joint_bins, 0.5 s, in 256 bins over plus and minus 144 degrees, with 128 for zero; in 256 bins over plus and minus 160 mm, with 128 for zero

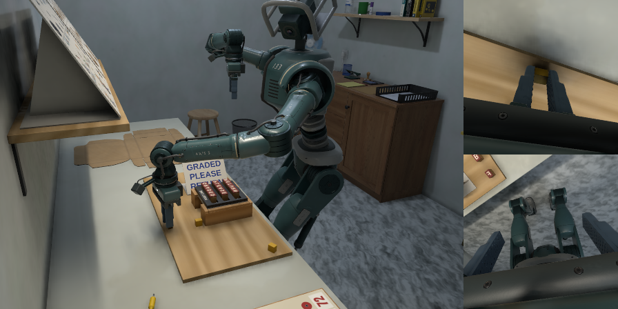R joints 105 24 -75 125 -66 99 -75, 272 -50 290, 0 0 -100, 0 -100 0, 110. L joints 64 61 -71 70 80 -81 -148, 498 473 36, 0 0 -100, 41 -91 0, 19. Torso joints 386. Base. Camera 386 1398 628, -7 -92 -39, -100 7 1

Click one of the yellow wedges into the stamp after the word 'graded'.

128 128 128 128 128 128 128 255 128 136 131 142 130 124 155 23 128 128 128 128
